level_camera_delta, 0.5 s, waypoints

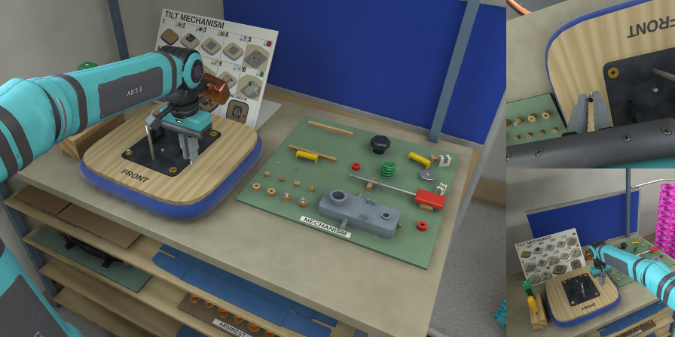R -159 625 836, 1 100 0, -87 1 50, 10. Base. Camera 739, -1 63 78, 100 1 0

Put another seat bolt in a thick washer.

R451511507500500501498 B500500500
